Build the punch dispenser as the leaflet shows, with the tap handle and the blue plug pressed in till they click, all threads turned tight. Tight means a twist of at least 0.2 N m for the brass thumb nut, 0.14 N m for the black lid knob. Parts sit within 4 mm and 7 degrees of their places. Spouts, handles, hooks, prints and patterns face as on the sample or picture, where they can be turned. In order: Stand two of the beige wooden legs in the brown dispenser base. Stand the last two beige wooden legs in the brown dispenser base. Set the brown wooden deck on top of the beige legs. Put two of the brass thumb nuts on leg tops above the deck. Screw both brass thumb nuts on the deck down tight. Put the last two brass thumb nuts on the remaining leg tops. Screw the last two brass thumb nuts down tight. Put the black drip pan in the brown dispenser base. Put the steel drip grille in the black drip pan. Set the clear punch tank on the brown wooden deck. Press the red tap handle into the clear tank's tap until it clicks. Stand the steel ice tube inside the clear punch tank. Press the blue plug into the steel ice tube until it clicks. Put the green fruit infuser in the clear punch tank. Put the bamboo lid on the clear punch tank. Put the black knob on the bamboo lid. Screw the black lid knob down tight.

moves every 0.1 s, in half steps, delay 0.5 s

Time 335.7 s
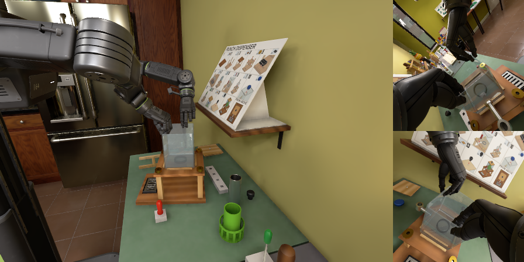C520 R467564425500598521600500502000t513531605i520543606m505544605r492533556l482532550e458495345 L486564444500600500497500600000t513467604i520456605m505456605r491466554l482467549e418503485

R496488499500498500500e502484500 L496486501i498511495r500500498l500500498
R496470497500496500500m503490494r500500498l500501498 L496468501500496498500
R499458494500490500500 L493456503500488498500
R504458489500480498500 L489456504500478498500m497510494r500499498l500499499
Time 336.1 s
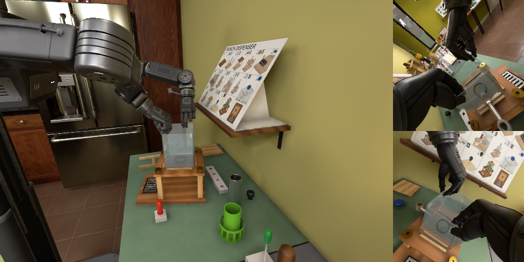C520 R467564425500598521600500502000t513532604i522542605m503542605r492533553l482533547e458495345 L486564444500600500497500600000t513466604i519456605m507456605r491466552l483467547e418503485

R507468485500470498500i497488495r500501498l500501498 L484466507500470498500
R511482484501464496500 L480480506501464496500
R515490485501460496500e494474458 L480488506499460496500e473476548
R516496483501460496500t502520491r500501499e491476460 L480492506499460496500t502480491m497511494r500499499l500499499
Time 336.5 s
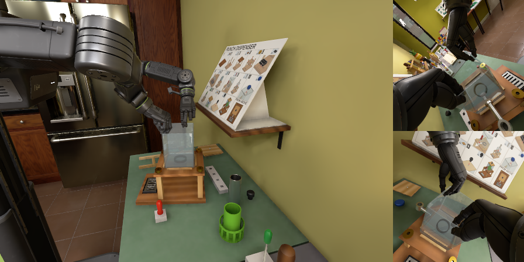C520 R467563425500598521600500503000t512532604i519543605m501542605r492533551l482533545e458493345 L486563444500600500497500600000t513466604i519456605m508456605r492466550l482467545e418502486

R517498485499460496500e492478466 L481494504499460496500
R517498485499460496500 L479494504499460496500
R517496485499460496500 L477494502499460496500
R517498485501460496500 L478496500499460496500
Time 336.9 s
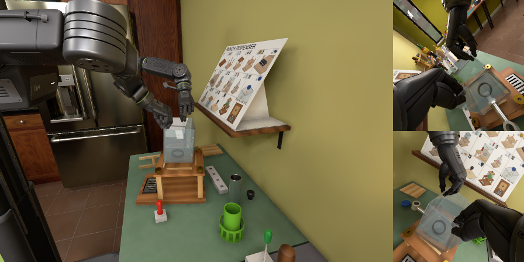C520 R468558423498598521598499518000t512533604i518543606m502543605r492534548l482535543e457489339 L485557445502600500482500598000t513466604i520456605m508456605r492466548l482466544e414498494

R517498487501460496500 L478494498499460496500
R518498489501460496500t501520491m502488493r500501499 L478494496499460496500
R520498490499460496500 L478494496501460496500m497512493r500499500
R518498489499458496500 L477496494500460498500
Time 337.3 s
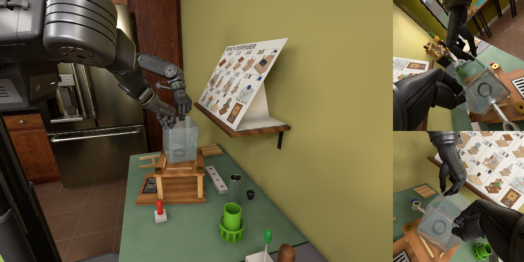C520 R471557421495598520592497540000t512533604i518543606m502543605r492535547l482535543e456485333 L482557446504600501460501591000t513466604i520456605m508456605r492465547l481465543e410493501

R518496491501458496500i499487494m499490495 L475496491498460498500e501466494
R518496493501460496500e501462518 L475496491498460498500t504480491i498510495m502510494e493494505
R518496493501460496500e500454533 L477496492499460496500e494514511
R521496498499464496500m501489493e503474527 L479496492499460496500
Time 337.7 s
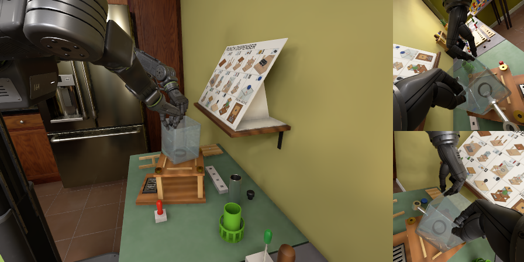C520 R474557419492598519580495560000t512533604i518543606m503543605r492535547l482535543e454483328 L479557446506600502439502580000t513466604i520456605m507456605r492465547l481465543e407486504

R523494498499464494500e502518498 L482496488499462496500t502480491i497510496m498511494
R520494500501464494500 L482496486499462496500m497512493
R517496497501460496500m498491495 L483496484501460496500
R515496497503458496500i498489495m497492496 L481498482501460496500
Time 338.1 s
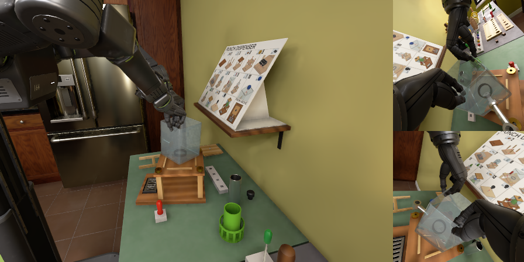C520 R477558417490598516563494577000t512533604i519543606m503543606r492536547l482535543e454478329 L476557444506600503423503564000t512466604i520456605m502456605r492464547l481465543e406480504

R513496498503458496500 L481498482501460496500m502509495
R512496500501458496500m500490494 L483496483499460496500
R514496503501458496500 L483498483499460496500
R513496505501460496500 L485498481501460496500m499510494e526510470
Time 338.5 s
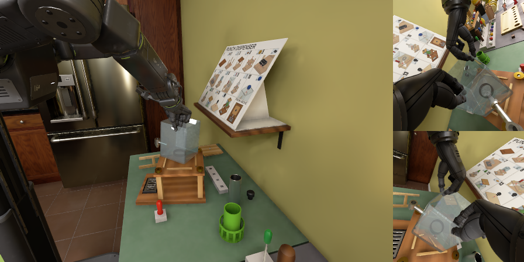C520 R481557417489599513546493589000t512532604i519542605m507542605r492536547l482535543e454478330 L473557443508600504411505545000t514467604i521456605m506456605r492464547l481465543e405484506

R511498504503464496500 L487500481501464496500e531496465
R507504503503470496500 L489504484501472496500m497511494
R504508501500478498500i494489495m499492496 L492506486500480498500
hold
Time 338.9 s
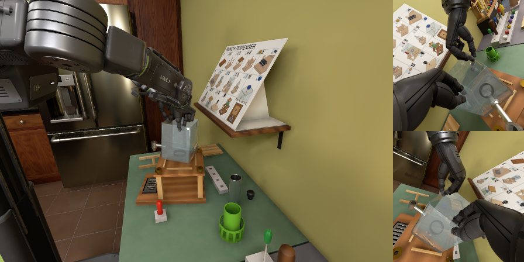C520 R484557417488599511524492597000t512532604i522542605m504542606r492536547l482535543e454489327 L470557440508599506403507523000t514467604i521456605m506456605r492464547l481465543e407488505

hold
Lm501510494
hold
hold
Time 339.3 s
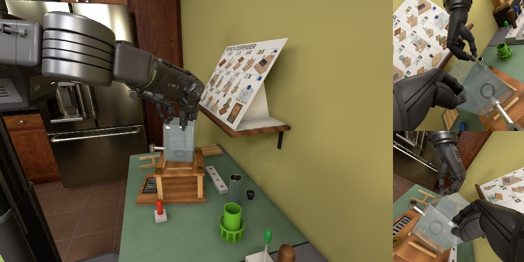C520 R487557417487599509503491600000t513532604i523542605m506542605r492536547l482535543e455496330 L469557438509599508400509502000t514467604i521457605m507456605r492464547l481465543e411489500

Rt501521490m498492495
hold
hold
L496498499
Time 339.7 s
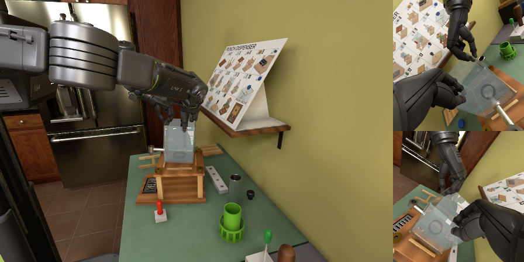C520 R488558417487599508497491600000t513532604i521542605m507542606r492536547l482535543e455497332 L468558437509599508400509498000t513467604i521457605m504456605r492464547l481465543e412490498

R496498501 L496500501m497511494
L498502502500500498500
R497500504498500498500 L498502502
R498502502 L498502502498498498500m501509494
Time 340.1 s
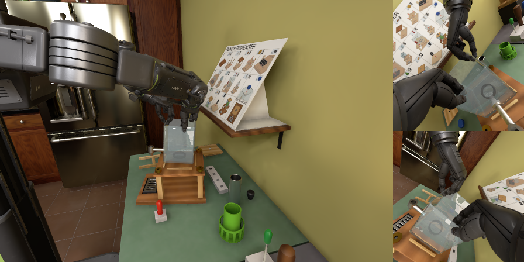C520 R488558417487599508497491600000t512532604i521542605m507542606r492536547l482535543e455497332 L468558437509599508400509498000t514467604i521457605m507457605r492464547l481465543e412490498

Rt502521491i496488494 L498502502
R496502501 L496504501
R496506501 L496506501
R496508501 L496510499
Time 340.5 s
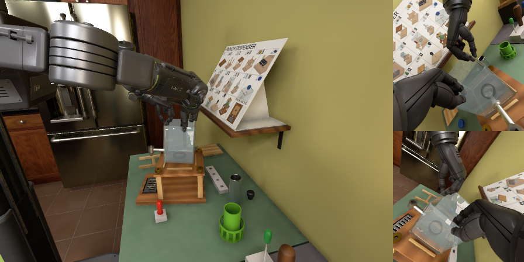C520 R488558417487599508497491600000t513532604i521542605m507542606r492536547l482535543e455497332 L468558437509599508400509498000t513467604i521457605m503456605r492464547l481465543e412490498

R498508502 L498508502
L500504502
R501498504 L503500505
R503496505 L505498507t502480491i496510495m502510494
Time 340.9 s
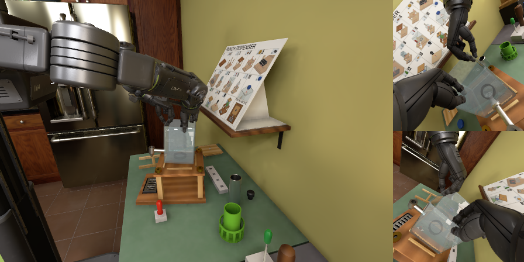C520 R488559418488599507498492600000t514532604i523542605m507542606r492536547l482535543e455497332 L468559437510599508401510497000t513467604i521457605m502456605r492464547l481465543e412491498

R501496506
R499498504t502522490i493487494e504498513 L501496504
R500498502 L499498504
R498500500 L498500502
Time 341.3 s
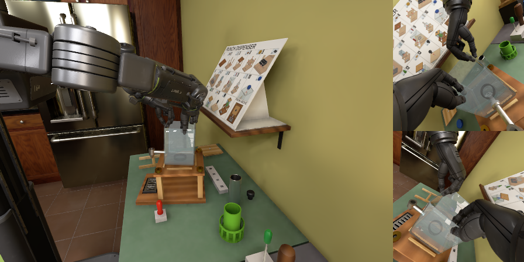C520 R488561418488599507498492600000t514532604i523542605m507542605r492536547l482535543e455498333 L468561437510599507401510497000t513467604i521457605m502456605r492464547l481465543e412492498

R496502497500498498500 L494504499502500498500
R493504495503498496500 L493506497505500497500
R489506492505498495500 L491508494505500495500
R489508492505500493500 L489508494505500493500
